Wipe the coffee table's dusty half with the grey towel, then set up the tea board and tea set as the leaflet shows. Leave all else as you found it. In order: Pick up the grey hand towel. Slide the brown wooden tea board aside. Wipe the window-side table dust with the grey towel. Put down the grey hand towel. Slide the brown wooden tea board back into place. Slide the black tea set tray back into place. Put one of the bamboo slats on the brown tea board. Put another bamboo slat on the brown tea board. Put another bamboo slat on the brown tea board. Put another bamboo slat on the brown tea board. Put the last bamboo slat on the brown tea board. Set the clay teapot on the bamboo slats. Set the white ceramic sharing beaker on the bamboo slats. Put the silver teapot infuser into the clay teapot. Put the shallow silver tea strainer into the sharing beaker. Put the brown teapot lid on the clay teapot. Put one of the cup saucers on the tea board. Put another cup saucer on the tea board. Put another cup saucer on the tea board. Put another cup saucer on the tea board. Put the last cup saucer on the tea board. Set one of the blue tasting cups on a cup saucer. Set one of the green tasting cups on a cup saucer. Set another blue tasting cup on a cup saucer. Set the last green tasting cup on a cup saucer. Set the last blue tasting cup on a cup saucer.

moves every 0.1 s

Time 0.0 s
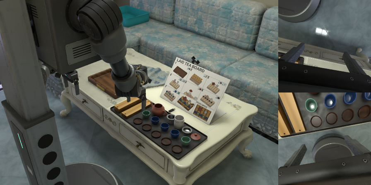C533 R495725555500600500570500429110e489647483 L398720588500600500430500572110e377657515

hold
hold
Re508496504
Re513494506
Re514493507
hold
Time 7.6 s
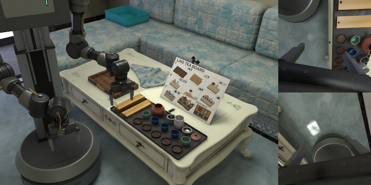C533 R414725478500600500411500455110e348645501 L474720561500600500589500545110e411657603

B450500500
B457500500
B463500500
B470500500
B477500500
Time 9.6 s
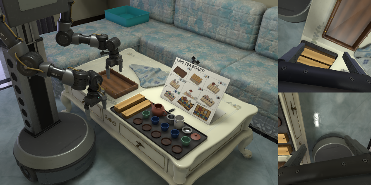C533 R444725539500600500443500418110e376644527 L458720640500600500557500582110e382657646

B500500573
B500500566
B500500556
R499500499 B500500547
L500499499 B500500537
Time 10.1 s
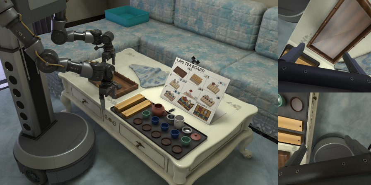C533 R457725562500600500463500407110e392644535 L447721664500600500537500593110e372657652

B500500525
R500500499 L500500499 B500500512
R500500498 L501500499
hold
hold
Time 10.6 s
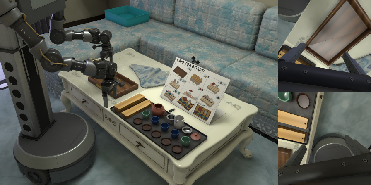C533 R458725566500600500468500405110e395645537 L444720668500600500532500595110e370657653

hold
R501499499
R505493494502499497500
R511486486505499493500
R516477475506498490500
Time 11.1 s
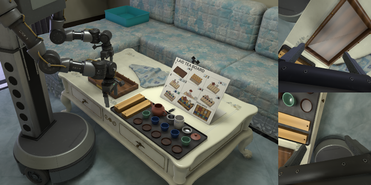C533 R461722564504600503468504405110e393646534 L444720668500600500533500595110e370657653

R518472466506498488500
R518468459504498486500
R515469456502498486500
R511468453499498487500
R508468451498498487500
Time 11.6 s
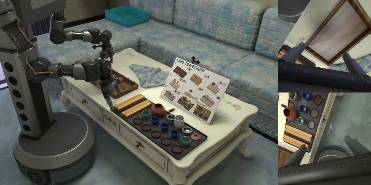C533 R469705541529595508475516404110e385649520 L444720668500600500533500595110e370657653

R504469452497499488500e482501469
R501470452495499488500
R499469451493499489500
R496471454493499490500
R496477464494499493500
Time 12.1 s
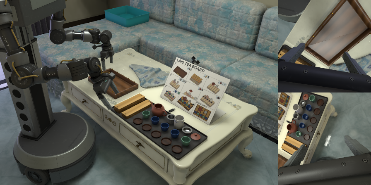C533 R468690517546589500480511403110e375649506 L444720668500600500533500595110e370657653

R497484475496500495500
R499491487498500497500
R500497495
R500500499
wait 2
L501500500
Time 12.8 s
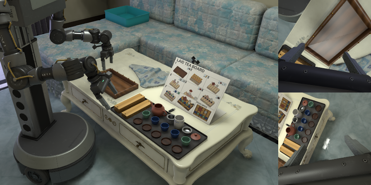C533 R468687513549587498480509402110e372648501 L444720668500600500533500595110e370657653

L507498499500502498500
L517496498501504496500
L529493496501507493500
L541489494502511490500
L552485491502514487500
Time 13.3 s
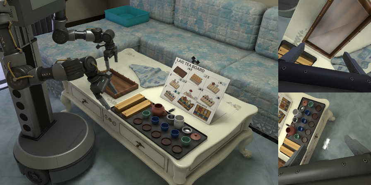C533 R468687513549587498480509402110e372648501 L455718666509600501541495591110e374658657

L561480488503517484500
L567475483503521483500e536501527
L567471479503524482500e540499530
L568467475503526481500e544496533
L563466472504528481500e545491536
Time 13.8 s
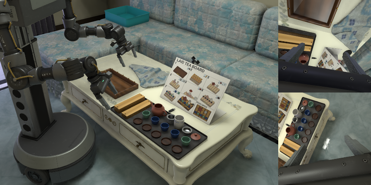C533 R468687513549587498480509402110e372648501 L487705657537593498567474570110e393658672

L558465470505530482500e548486540
L549467471506532484500e550480542
L539472476507533487500e551474544
L529478482509534490500e550468545
R500500501 L523484491512535493500e552461545
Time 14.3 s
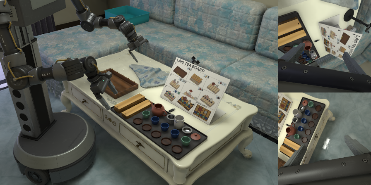C533 R468687513549587498480509402110e372648501 L510690645555582483583449522110e418647693

L521487499516538495500e554454539
L524487509520538496500e554451530
L527485518523536496500e551450522
L528484528523532497500e545451517
L527482539523529499500e538449516
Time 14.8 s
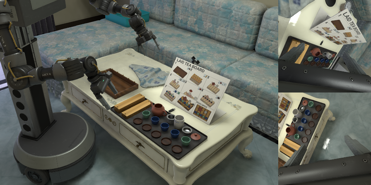C533 R468687513549587498480509402110e372648502 L523683650549585480571448453110e443623708

L524481549522525500500e530451516
L520479557521521501500e523453516
L517477562520517502500e518454516
L513476563518514504500e513457515
R499500499 L509477562516511504500e508462514
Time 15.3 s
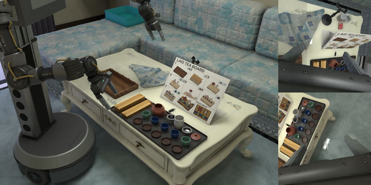C533 R468687513549587498480509402110e372648502 L533673679541591496548474416110e454600716

L504478559514509504500e504466514
L501479555512507504500e501470513
L498481549510505505500e499476511
L497484541507503504500e498481509
L496487533505502503500e497486508
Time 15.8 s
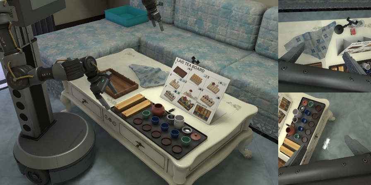C533 R468687513549587498480509402110e372648502 L533663705535593509539494408110e454586722

L496491524504501502500e498488506
L497494514503501502500
L499497506
hold
hold
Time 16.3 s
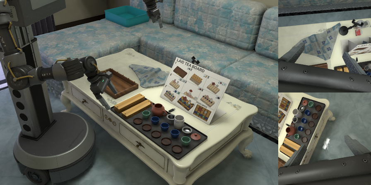C533 R468687513549587498480509402110e372648502 L532660712533594512538499407110e454582724

hold
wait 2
L500500501
R500502500 L500502500
R500505500e500504499 L500505500e499506500
R500510500e500510499 L500509499e500511500
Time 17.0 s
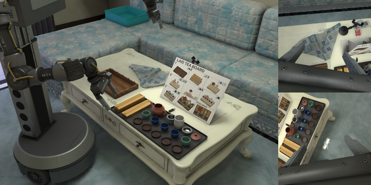C533 R468688513549587498480509402110e372649501 L532662712533594512538499407110e454583724

R500514500e501515500 L500514500e499515501
R500517500e501519500 L500518500e500518501
R500521500e500522500 L500522500e499521501
R500526500e498523499 L500525500e500524500
R500528500e497522498 L500527500e500525500
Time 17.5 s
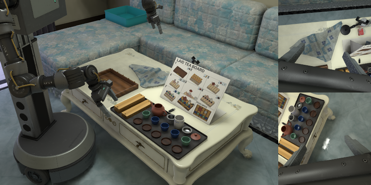C533 R468699513549587498480509402110e372658501 L532673712533594512538499407110e454593724

R500526500e498522498 L499526500e499524500
R500523500e499522499 L499523500e499523501
R500522500e500522500 L500521501e499522501
R499522499e499522500 L501521500e500521500
R500523500e500522500 L500523500e500522500
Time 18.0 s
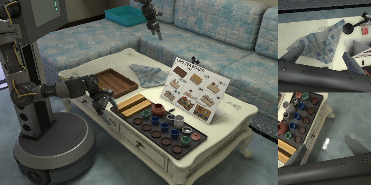C533 R468711513549587498480509402110e372669500 L532685712533594512538499407110e454604724

R500522500e500522500 L500522500e499522501
R500520500e501522500 L499520500e499521501
R500521500e500522500 L500521500e499521501
R500522500e500522500 L500522500e500522500
R500521500e500522501 L500521500e500522500
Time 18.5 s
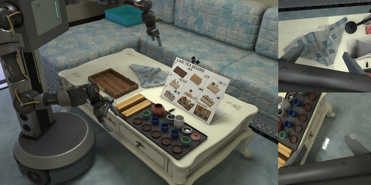C533 R468722513549587498480509402110e372680500 L532696712533594512538499407110e454616724

R500522500e500522500 L500522500e499522501
R499522500e500522500 L500522499e500522500
R499521499e500522500 L500521499e500522500
R500521500e500522500 L500521500e499522501
R500524501e500522500 L499523501e499523501
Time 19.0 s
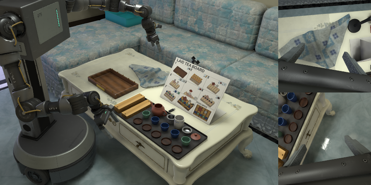C533 R468733513549587498480509402110e372692500 L532707712533594512538499407110e454627724

R500522500e500522500 L500521501e499521501
R500521499e500522500 L500521499e500521500
R500521499e500522500 L500521499e500522500
R500522500e500522500 L500521499e500522500
R500522500e500523500 L500522500e500522500
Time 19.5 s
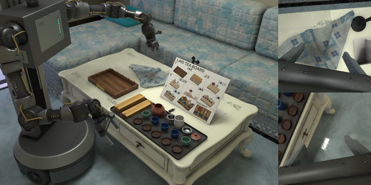C533 R468745513549587498480509402110e372703500 L532718712533594512538499407110e454638724

R500522501e500523500 L500522501e499522501
R500523500e500523500 L500523501e499523501
R500523500e500522500 L500523500e499523501
R500522499e500523500 L500522499e500522500
R500520500e501523501 L500520500e500521501
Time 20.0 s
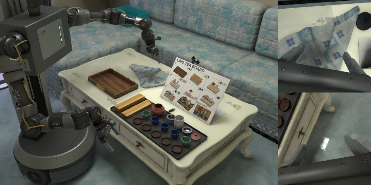C533 R468756513549587498480509402110e372714500 L532729712533594512538499407110e454649724

R500517500e503523503 L500517500e500520501
R500513501e503518503 L499513500e499517501
R500508500e502511501 L500508500e499511501
R500503500e501504500
hold
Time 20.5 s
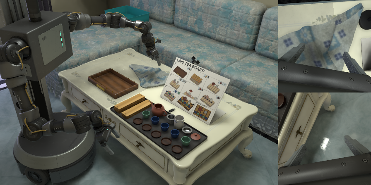C533 R468760513549587498480509402110e373722501 L532734712533594512538499407110e454656724

hold
hold
L499514500499500500490
L499527500499500501480
L500540499499500502500
L501546498499500502485
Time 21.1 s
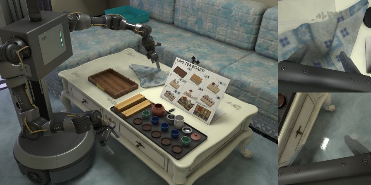C533 R468760513549587498480509402110e373722501 L532743712531594511538498407090e455660722

L499547500
L499543501500500501500
L499533501500500500500
L500524499501500498500
L500517500501500496500
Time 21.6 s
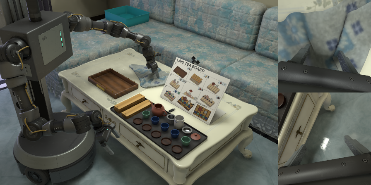C533 R468761513549587498480509402110e373722501 L532762712530595511538498408080e456670716

R500500500 L500515500501500497500
L500509500
L500505499
hold
R500500500
hold
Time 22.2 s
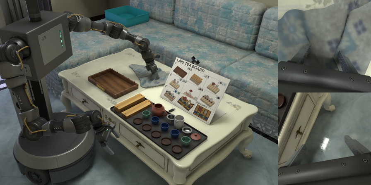C533 R468761513550587498480509402110e373722501 L532765712533594512538498408080e455672716

hold
L500505499500500500490
L500505499500500500490
L500505499500500500490
L499505500500500501490
L499505500500501501490
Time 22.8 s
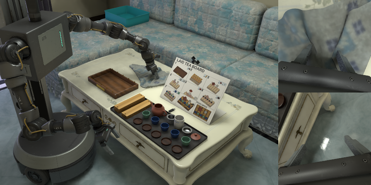C533 R468761513550587498480509402110e372722501 L532765712534593512538498408070e455672716

L499505501500500501490
R501500501 L498505501501500501490
L498505501501500501490
L498505501500500501490
L498505501500500501490
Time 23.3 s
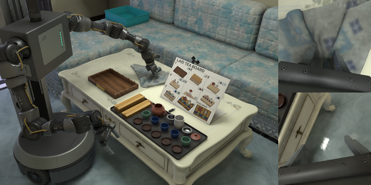C533 R468760513550587498480509402110e373722501 L532765712534593512538498408050e455672716

L499505501500500501490
hold
hold
hold
L499505501501500501490
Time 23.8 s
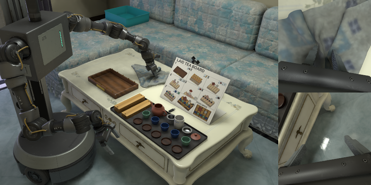C533 R468760513550587498480509402110e373722501 L532765712534593511538497408033e455672716

L499505501501500501490
L499505500501500501490
L499505500500500501490
L499505500500500501490
R500501500 L499505500500501501490
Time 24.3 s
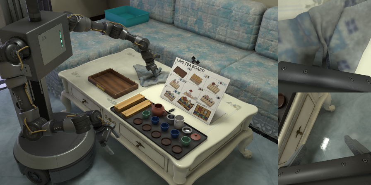C533 R468760513550587498480509402110e373722501 L532765712534593511538497408012e455672716

L499505500501501501494
L499505500501500501494
R500500500
hold
hold
L499505500500501501490
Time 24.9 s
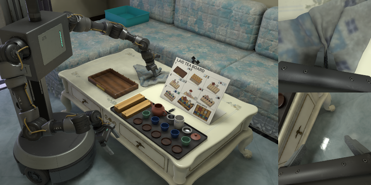C533 R468761513550587498480509402110e372722501 L532765712534593512538498408006e455672716

hold
hold
L499499499500500502500
L499487499499500503500
L500470499499500503500
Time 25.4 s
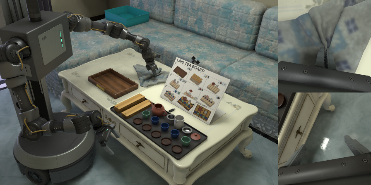C533 R468761513549587498480509402110e372722501 L532764712532594511538498407005e456671716

L500452500
R500499500 L498443505500499500500
L497441510501498499500
L495442517501497497500
L493444524502496496500
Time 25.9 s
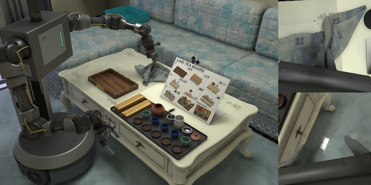C533 R468761513549587498480509402110e373722501 L531737715533594512540498408005e452658725

R500500500 L490447532502495496500
L489452537503494497500
L488453540503493495500
L488454540504493494500
L488454540505493492500
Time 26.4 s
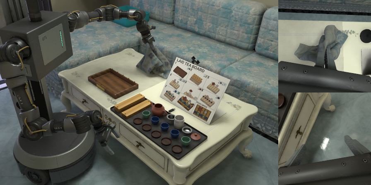C533 R468761513549587498480509402110e373722501 L525712733539590520548499412005e441646737

R499500499 L489454539506493491500
L488454540507493490500
L488453541508493489500
L488454541508493489500
R500500501 L488455540507493491500
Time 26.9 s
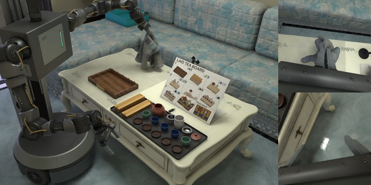C533 R468761513549587498480509402110e372722501 L520691751550580534557499418004e426637745

R500500500 L490461534506494493500
L492470526504495495500
L495482516503497497500
hold
R501500501 L499498502
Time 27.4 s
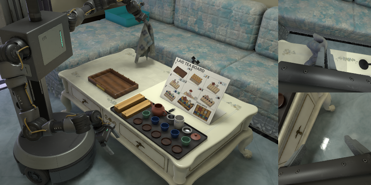C533 R468761513549587498480509402110e372722501 L516676765554572544563500422004e420633748

L499500501500499500500
hold
hold
hold
hold
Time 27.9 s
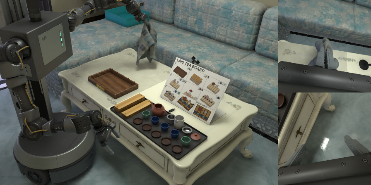C533 R468761513549587498480509402110e373722501 L516676765554572544563500423004e419633748

hold
R499500499 L501500499
hold
L500499499
hold
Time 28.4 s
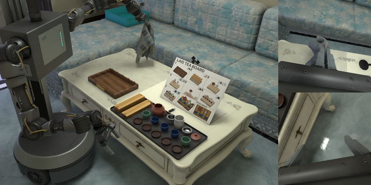C533 R468761513549587498480509402110e372722501 L516676765554572544563500423004e420633748

hold
hold
L500500500
hold
hold
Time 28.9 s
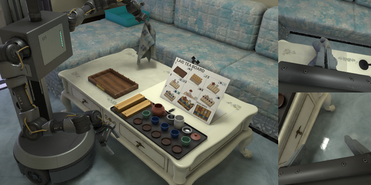C533 R468761513549587498480509402110e372722501 L516676765554572544563500423004e420633748

hold
hold
L499499500
hold
hold
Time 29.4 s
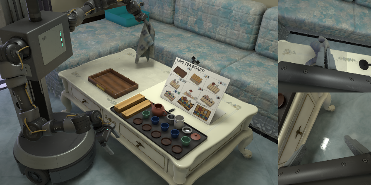C533 R468761513549587498480509402110e373722501 L516676765554572544563500423004e420633748

hold
hold
hold
R500500500
hold
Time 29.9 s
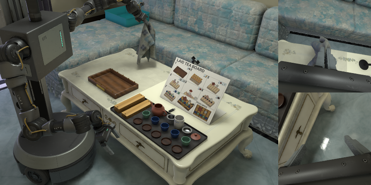C533 R468761513549587498480509402110e373722501 L516676765554572544563500423004e420633748

hold
hold
hold
hold
hold
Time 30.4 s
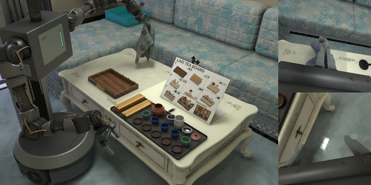C533 R468761513549587498480509402110e373722501 L516676765554572544563500423004e420633748

hold
hold
hold
hold
hold
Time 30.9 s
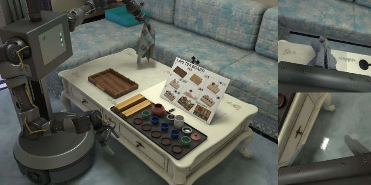C533 R468761513549587498480509402110e373722501 L516676765554572544563500423004e420633748

hold
hold
hold
hold
hold
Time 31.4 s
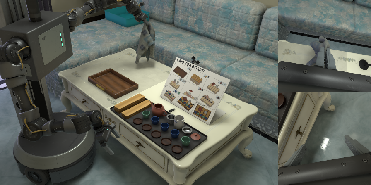C533 R468761513549587498480509402110e373722501 L516676765554572544563500423004e420633748

hold
hold
hold
hold
hold
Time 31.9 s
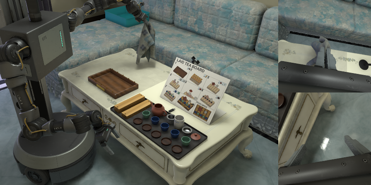C533 R468761513549587498480509402110e373722501 L516676765554572544563500423004e420633748

hold
hold
hold
hold
hold
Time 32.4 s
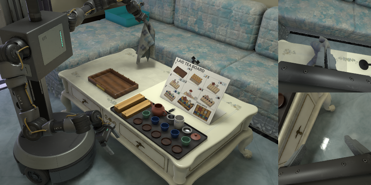C533 R468761513549587498480509402110e373722501 L516676765554572544563500423004e420633748

hold
hold
hold
hold
hold
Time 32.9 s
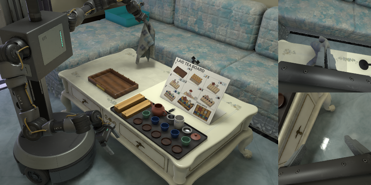C533 R468761513549587498480509402110e373722501 L516676765554572544563500423004e420633748

hold
hold
hold
hold
hold
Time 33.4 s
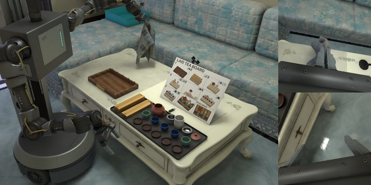C533 R468761513549587498480509402110e373722501 L516676765554572544563500423004e420633748

hold
hold
hold
hold
hold
